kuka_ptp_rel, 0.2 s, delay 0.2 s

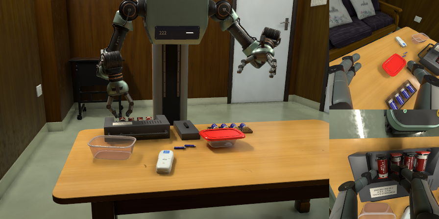R joints -4 22 115 32 -107 -79, 382 -287 90, 0 14 -99, -2 99 14, 30, tips 0 -25 145, 12 22 147, -12 22 147. L joints 2 42 120 64 -61 71, 541 237 283, 63 -53 -56, -64 -77 0, 106, tips 0 62 145, 12 -61 147, -12 -61 147. Torso joints 442. Base. Camera 1639 -272 420, -96 13 -24, 14 99 0

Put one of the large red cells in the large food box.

R: PTP_REL {A1 -0.50, A2 -0.92, A3 -1.24, A4 -1.23, A5 1.35, A6 -1.11}
R: GRIP(30.0)
L: GRIP(106.3)
